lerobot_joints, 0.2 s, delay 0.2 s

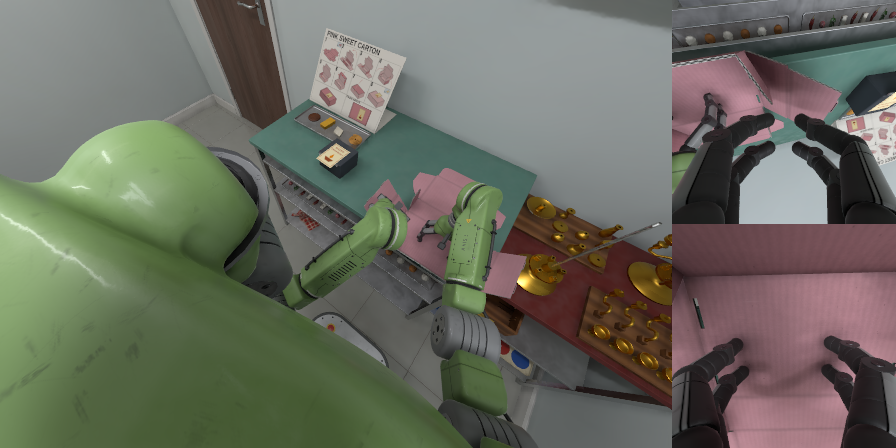R joints -21 11 41 53 131 133 61, 541 -23 818, 1 0 -100, -2 100 0, 90, tips 18 -53 147, 18 53 147, -18 53 147, -18 -51 147. L joints -23 -38 51 112 120 108 64, 468 149 940, 66 19 -73, 2 96 26, 21, tips 18 19 146, 18 -18 146, -18 -18 146, -18 18 146. Torso joints 677. Base. Camera 82 41 1507, 38 31 -87, 64 -77 0
{"right_j1.pos": -20.9, "right_j2.pos": 11.2, "right_j3.pos": 40.8, "right_j4.pos": 53.3, "right_j5.pos": 131.1, "right_j6.pos": 132.7, "right_j7.pos": 60.8, "right_grip.pos": 71, "right_thumb_x.pos": 18.3, "right_thumb_y.pos": -53.2, "right_thumb_z.pos": 147.1, "right_index_x.pos": 18.4, "right_index_y.pos": 52.9, "right_index_z.pos": 146.9, "right_middle_x.pos": -18.4, "right_middle_y.pos": 53.1, "right_middle_z.pos": 146.6, "right_ring_x.pos": -18.4, "right_ring_y.pos": -51.1, "right_ring_z.pos": 147.0, "left_j1.pos": -23.0, "left_j2.pos": -37.6, "left_j3.pos": 50.8, "left_j4.pos": 112.2, "left_j5.pos": 119.9, "left_j6.pos": 108.1, "left_j7.pos": 63.5, "left_grip.pos": 17, "left_thumb_x.pos": 18.5, "left_thumb_y.pos": 18.7, "left_thumb_z.pos": 145.9, "left_index_x.pos": 18.4, "left_index_y.pos": -18.5, "left_index_z.pos": 145.9, "left_middle_x.pos": -18.4, "left_middle_y.pos": -17.6, "left_middle_z.pos": 146.0, "left_ring_x.pos": -18.4, "left_ring_y.pos": 17.9, "left_ring_z.pos": 145.8, "t1.pos": 677.3, "forward.pos": 0.0, "left.pos": 0.0, "turn_left.pos": 0.0}

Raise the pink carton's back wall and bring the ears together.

{"right_j1.pos": -20.9, "right_j2.pos": 12.4, "right_j3.pos": 38.0, "right_j4.pos": 52.9, "right_j5.pos": 133.0, "right_j6.pos": 129.8, "right_j7.pos": 62.7, "right_grip.pos": 72, "right_thumb_x.pos": 18.3, "right_thumb_y.pos": -53.1, "right_thumb_z.pos": 147.2, "right_index_x.pos": 18.4, "right_index_y.pos": 53.6, "right_index_z.pos": 147.4, "right_middle_x.pos": -18.4, "right_middle_y.pos": 53.2, "right_middle_z.pos": 146.5, "right_ring_x.pos": -18.4, "right_ring_y.pos": -53.7, "right_ring_z.pos": 146.3, "left_j1.pos": -14.8, "left_j2.pos": -13.4, "left_j3.pos": 54.6, "left_j4.pos": 85.5, "left_j5.pos": 124.1, "left_j6.pos": 119.6, "left_j7.pos": 54.8, "left_grip.pos": 19, "left_thumb_x.pos": 18.5, "left_thumb_y.pos": 20.0, "left_thumb_z.pos": 146.3, "left_index_x.pos": 18.4, "left_index_y.pos": -19.7, "left_index_z.pos": 146.2, "left_middle_x.pos": -18.4, "left_middle_y.pos": -20.2, "left_middle_z.pos": 146.2, "left_ring_x.pos": -18.4, "left_ring_y.pos": 19.6, "left_ring_z.pos": 146.0, "t1.pos": 677.1, "forward.pos": -0.2, "left.pos": -0.1, "turn_left.pos": 0.0}
